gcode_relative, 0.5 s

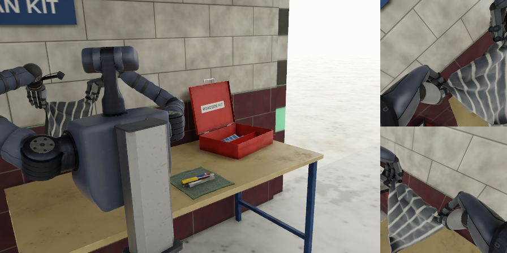R 594 -138 467, 24 37 -90, 95 11 30, 0, tips 16 40 125, 22 48 125, 8 48 126, -13 47 121, -28 49 109. L 612 60 469, 28 -9 -95, -92 27 -30, 0, tips 17 -45 122, 21 -59 126, 4 -56 124, -12 -52 122, -28 -54 109. Base. Camera -832 429 697, 74 -62 -25, -65 -76 -4

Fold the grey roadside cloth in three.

G4 P0
